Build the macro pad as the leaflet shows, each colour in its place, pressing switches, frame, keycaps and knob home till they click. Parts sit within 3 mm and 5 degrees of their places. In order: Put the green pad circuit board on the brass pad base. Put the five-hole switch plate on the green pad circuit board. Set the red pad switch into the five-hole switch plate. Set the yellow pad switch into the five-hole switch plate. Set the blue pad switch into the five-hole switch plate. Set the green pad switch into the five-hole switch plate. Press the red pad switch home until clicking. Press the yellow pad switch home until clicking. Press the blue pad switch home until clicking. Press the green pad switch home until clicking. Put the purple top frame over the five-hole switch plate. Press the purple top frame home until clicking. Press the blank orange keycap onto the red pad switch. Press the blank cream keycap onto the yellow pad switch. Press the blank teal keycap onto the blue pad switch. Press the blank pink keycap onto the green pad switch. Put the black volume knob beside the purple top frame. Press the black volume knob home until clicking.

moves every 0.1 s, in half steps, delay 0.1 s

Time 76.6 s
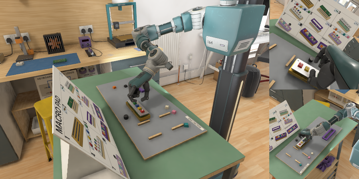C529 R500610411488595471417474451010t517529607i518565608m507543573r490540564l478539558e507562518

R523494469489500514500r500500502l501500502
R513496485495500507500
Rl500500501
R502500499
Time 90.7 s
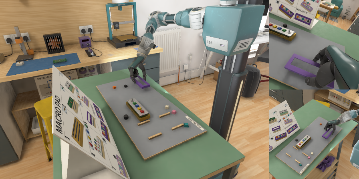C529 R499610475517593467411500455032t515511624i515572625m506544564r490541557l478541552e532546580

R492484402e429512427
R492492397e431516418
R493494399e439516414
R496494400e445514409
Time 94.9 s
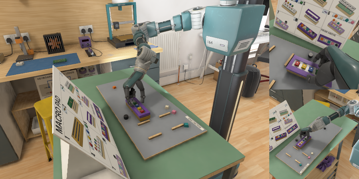C529 R496611417517593467411500455025t515519625i515574625m506544574r490540566l479539560e506556527

Rt500504500i500496500l501500500
Rt500505500l500500501
Rt500505500i500497500
Rt500503499i500497499
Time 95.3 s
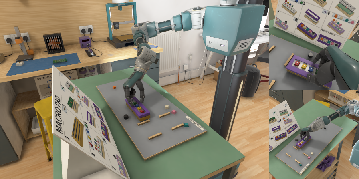C529 R496612417517593467411501455019t515522625i515570625m506544574r490540566l479539560e506556527

Rt501507498i501492498m500500498r500500498l500500498
Rt500501500i500499500m500500501r499500500l501500500
Rt500505500i500497500m500500499r500500499l500500499
Rt500508499i500494499m500500497r500500497l500500498
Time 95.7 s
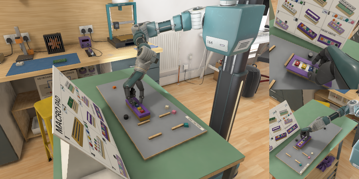C529 R496612417517593467411501455013t516527624i516565625m506543574r490540565l479539559e506556527

R502500499t499498501i499503501m500500501r500500501l500500501
R502510499i499505501m500500502
R504522498r500500502e501506497
R504526500
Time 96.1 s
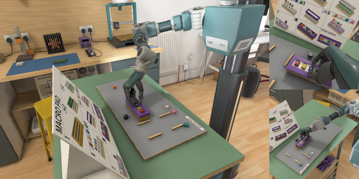C529 R496612417517593467411500455013t515527624i515567625m506543574r490540566l479539560e506556527

R504534500
R504534498t499497500
R504534498t499496500
Rt498496500
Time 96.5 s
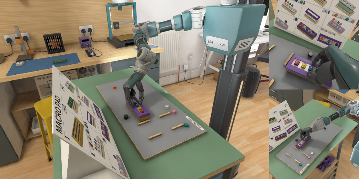C529 R496613417517593466411500455013t517527624i515567625m506544574r490540566l479539560e506557527

hold
R506530499
R506516499
R506500499t498499501
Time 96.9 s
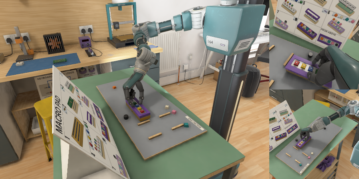C529 R496613417517593466411500455014t517526623i515567625m506544574r490540566l479539560e506557527

R503484505t499501501i500498500l500500499
R496472520500498500500t500506499i501493498m500500497r500501498l500500498
R476476552498494501500t500499500i500502500m500500501r500501500l501500500e506478555
R460492577497492499500m500500501r500500501e514478580
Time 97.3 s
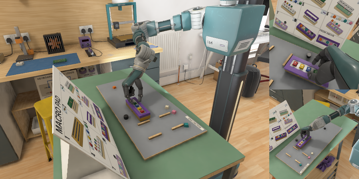C529 R494609422518593467412500453010t516529623i516563624m506543573r490541565l479539559e506554533

R450504591497492499500t499496501l500500501e521480590
R449504591497492499500e525478584
R449504591499492498500
R449504591499490498500
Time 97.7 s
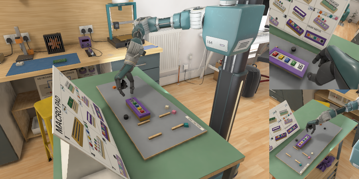C529 R482610441521592467414500448016t515524624i515569625m506544574r490540566l478539560e511549550

R450506591497490499500
R449506591497492499500
R450506589499492498500
R452506585500492500500
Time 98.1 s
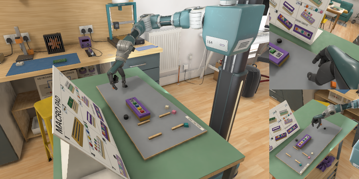C529 R471611461524591467418501443016t515524624i515569625m506544574r490540566l478539560e517547562

R458508578500492500500
R463512571499492498500
R470514557497494499500
R480514541500496500500
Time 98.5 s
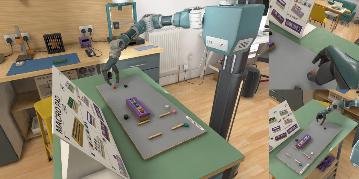C529 R462614476526590466421500439016t515524624i515569625m506544574r490540566l478539560e521549567

R490508520
R498500505
R504498498500498500500
hold
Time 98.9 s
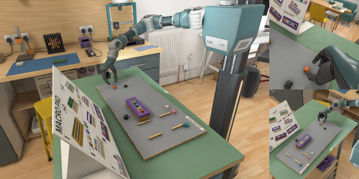C529 R460615479527591467422500438016t515524624i515569625m506544574r490540566l478539560e521550568

hold
R509512491e495500494
R513524485500502500500e494502492
R514526482
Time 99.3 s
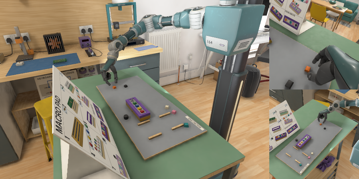C529 R462617477527590467422501438016t515524624i515569625m506544574r490540566l478539560e521550567

R510520489
R508512494
hold
hold
